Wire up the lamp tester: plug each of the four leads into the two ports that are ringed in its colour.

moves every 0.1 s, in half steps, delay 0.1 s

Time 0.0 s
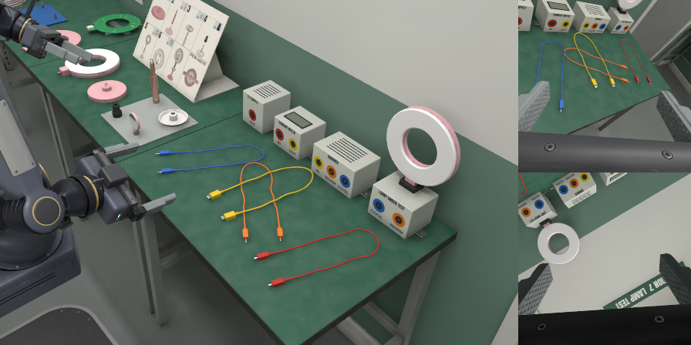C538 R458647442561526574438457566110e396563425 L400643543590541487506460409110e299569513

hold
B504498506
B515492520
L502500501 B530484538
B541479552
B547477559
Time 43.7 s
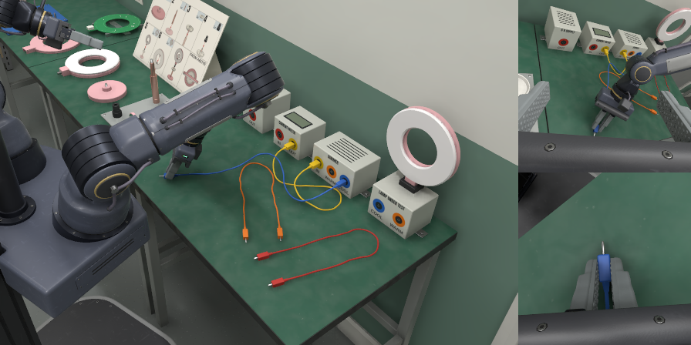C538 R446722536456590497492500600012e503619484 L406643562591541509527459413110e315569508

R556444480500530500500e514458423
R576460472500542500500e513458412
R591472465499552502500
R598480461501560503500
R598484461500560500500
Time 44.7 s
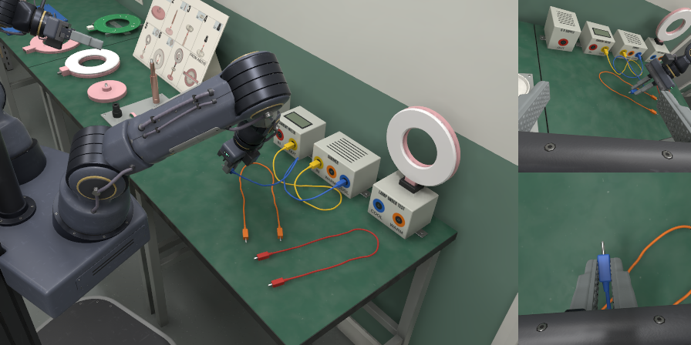C538 R492707519470589534576500566012e502601441 L406643561591541509527460413110e315570508

R600496461501560498500
R600498461501560498500
R601498459500562500500
R600502461500562500500
R603504460500564500500
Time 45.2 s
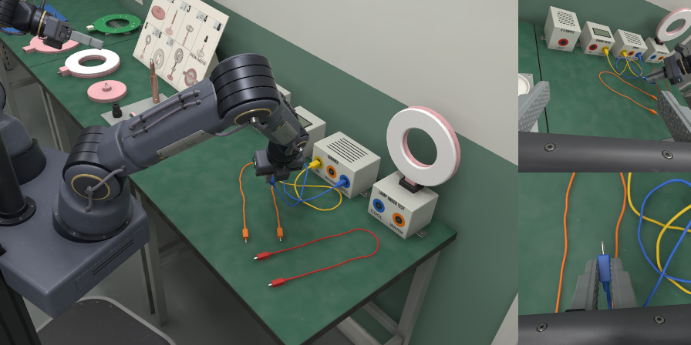C538 R519706509493589545599500514012e498598434 L406643561591541509527460413110e315570508

R603506460501564498500
R601508459501562498500
R600510461500562500500
R602512462500562500500
R601514463498560499500
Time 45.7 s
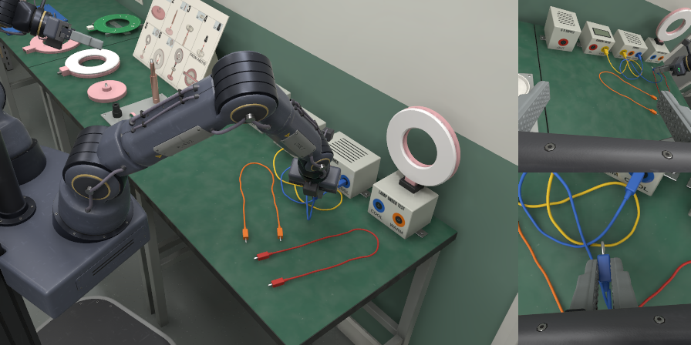C538 R546709498518589542591501458012e499599438 L406643561591541509527460413110e315570508

R597516468498556499500
R586518480499548497500
R574522492501536498500
R560522507500522500500
R543518514498510499500
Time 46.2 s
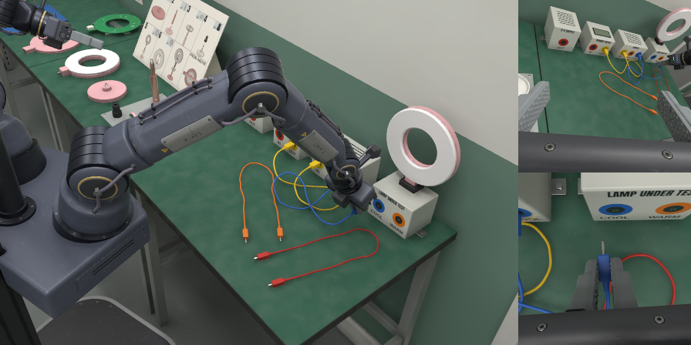C538 R570714493534589530565501424012e505605450 L406643561591541509527460413110e315570508

R521508511
R504502505
hold
hold
R499498502
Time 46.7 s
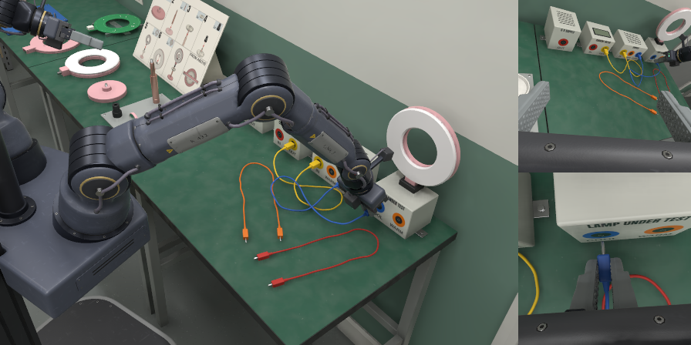C538 R574717495535589528563500422012e506608453 L406643561591541509527460413110e315570508

R502498505499502502500
R503498506
R506498506
R504498505
R506498506
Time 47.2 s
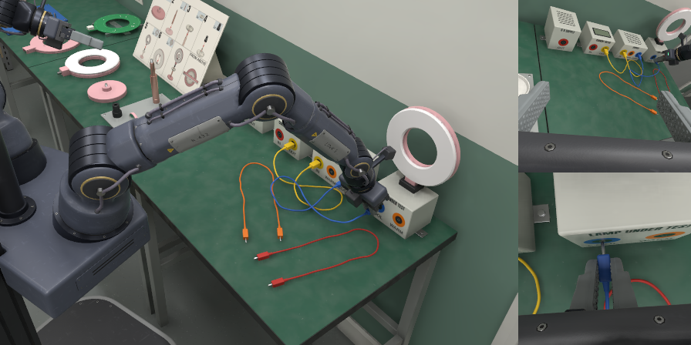C538 R576717497535590528562500422012e506609454 L406643561591541509527460413110e315570508

R509498509
R516498513
R520498518
R522498518
R520498518
